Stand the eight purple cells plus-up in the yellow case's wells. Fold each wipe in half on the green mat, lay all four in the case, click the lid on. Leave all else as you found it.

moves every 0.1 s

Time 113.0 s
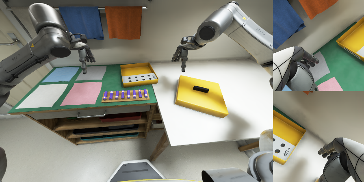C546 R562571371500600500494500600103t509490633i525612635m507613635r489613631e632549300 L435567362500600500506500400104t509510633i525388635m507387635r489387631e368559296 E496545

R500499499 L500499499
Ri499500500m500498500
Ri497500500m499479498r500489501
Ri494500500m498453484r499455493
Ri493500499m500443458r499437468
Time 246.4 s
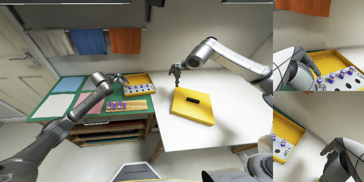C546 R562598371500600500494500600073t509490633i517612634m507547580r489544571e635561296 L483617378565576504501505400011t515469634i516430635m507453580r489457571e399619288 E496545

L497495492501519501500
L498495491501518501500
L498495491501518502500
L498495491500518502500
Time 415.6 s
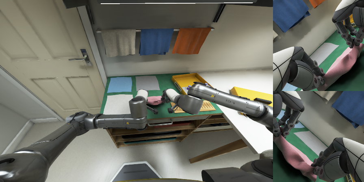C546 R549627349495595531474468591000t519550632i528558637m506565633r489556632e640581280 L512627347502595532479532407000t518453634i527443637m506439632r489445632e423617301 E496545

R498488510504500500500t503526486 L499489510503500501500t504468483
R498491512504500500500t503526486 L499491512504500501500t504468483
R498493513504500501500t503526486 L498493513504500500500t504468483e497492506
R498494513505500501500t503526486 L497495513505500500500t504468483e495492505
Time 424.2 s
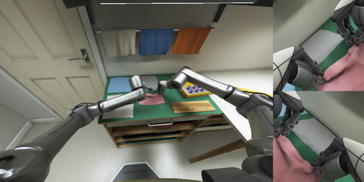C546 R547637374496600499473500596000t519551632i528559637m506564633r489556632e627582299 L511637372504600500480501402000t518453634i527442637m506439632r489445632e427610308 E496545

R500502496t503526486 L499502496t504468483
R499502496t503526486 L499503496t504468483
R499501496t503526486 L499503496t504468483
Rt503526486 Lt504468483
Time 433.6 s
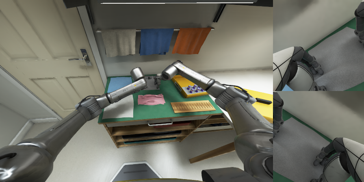C546 R545638400494600500497500600037t514523634i525568635m506583635r489566632e611584312 L506638398506600502509501400031t515472634i525431635m507417636r488433632e438603314 E496545

Ri500495500r500494500 Lt501496500i500505500r500506500
Ri500495500r500494500 Lt501496500i500505500r500506500
Rt500501500i500495500r500494500 Lt501495500i500505500m500505500r500506500
Ri500495500r500494499 Li500506500m500505500r500506500
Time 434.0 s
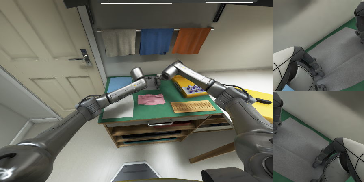C546 R545638400494600500497500600034t514523634i525562636m506583635r489559632e611584312 L506638398506600501509501400023t515469635i525438636m507422635r488441632e438603314 E496545

Ri500494500r500494499 Lt501495500i500506500m500505500r500506500
Ri500494500r500494500 Lt501493500i500506500m500505500r500506499
Ri500494500 Li500506500m500505500r500505499
Ri500493499 Lt500498499i500506499m500505500
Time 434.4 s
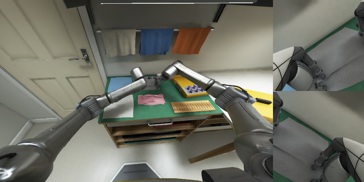C546 R545638400494600500497500600030t514523634i525556636m506583635r489552632e611584312 L506638397506600501509500400015t515468636i525445636m507428636r488448631e438602314 E496545

Rt501509499i499495498m500499500r500512500 Li499505499m500505500
Rt502522495i497490495m500494499r500512500 Lm500506500
Rt504534490i496487493m500491498
Rt503530489i496486493m500489498r500501500 Lt501486497i499505498m500503499r500496500
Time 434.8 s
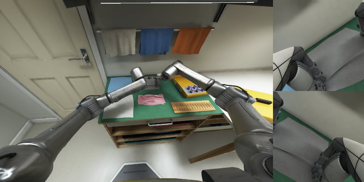C546 R545639400494600500497500600007t517540631i524549633m507578633r489563632e611584312 L506638398506600501509501400009t516466634i524450634m507431636r488448631e438602314 E496545

Rt502522491m500490499r500498500 Lt503474491i497511495m499506497
Rt501521491i495484492m500493499r500497500 Lt504467486i495515492m499509496r500498500
Rt498492503i500503501m500504502 Lt503470486
Rt499495504i500501501m500502503r500496500 Lt503472487m500505499
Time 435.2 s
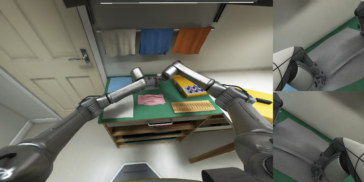C546 R545639399494600500497500600006t517539632i525551634m507572633r489560632e611584312 L506639397506600501509501400000t518455632i526450635m506440632r488446631e438603314 E496545

Rt500499503m500499503r500494500 Lt503474487r500502500
R499499499t500502501r500494500 L499499499t503474488m500502500
Rt501504501m500496501r500494500 Lt503474487i493517491m500503499r500502500
R499501499t501505500m500495500 Lt503474487
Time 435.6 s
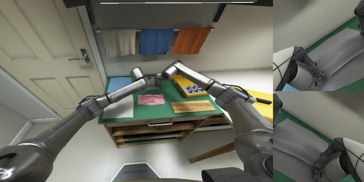C546 R545638400494600500497500600004t517541635i525552635m506570636r489553632e611584312 L506639397506600501509500400000t518454632i526448635m506442632r488448631e438603313 E496545

Rt501505500m500495500 Lt503474487i493518491r500501500
Rt501507500m500500499 Lt503475488
Rt500498499i500505500m500491499r500508500 Lt502476489
R499500498t499494499i500510501m500492500r500512500 L499496499t501484493i496512495m500500501r500497501
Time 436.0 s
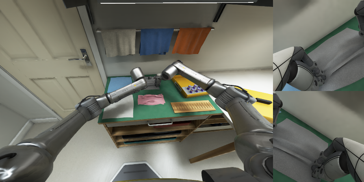C546 R545638399494600500497500600001t517543635i525556636m507565635r489556632e611584312 L506638397506600501509500400000t518453632i526447635m506442632r488448631e437603314 E496545

R499498499t500497499i500506501m500491500r500506500 L499493500t500496499i499502499m500499503r500494501
R499494498501500499500t499496500i500505500m500497500r500505500 L500490500501500501500t498508502i500491500m500494503r500492500
R499492499t500499500i499503499 L500490500t499505502i499495500m500498502
R499491505501500498500t499496500i499506499m500505500r500506500 L497491505501500502500t499507501i499492500m500496501r500493500
